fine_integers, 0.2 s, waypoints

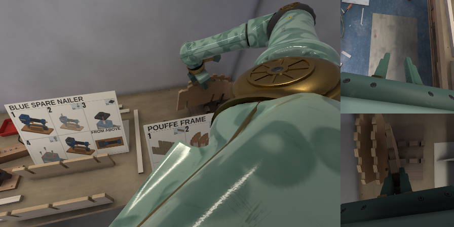R 256 -631 209, -23 -36 -90, -84 54 0, 12. L 340 410 172, 47 33 -82, 58 -81 0, 33. Base. Head -54 52. Camera 52 -87 722, 37 -49 -79, -81 -58 -2
25597,-63111,20947,13070,-24084,2955,1192,34036,40997,17180,-26969,-8634,-8621,3325,0,0,0,-9511,9012

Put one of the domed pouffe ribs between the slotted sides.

28622,-57712,21614,15181,-23109,3314,0,34018,40999,17186,-26983,-8630,-8621,3325,-6,-15,-1,-9507,9013
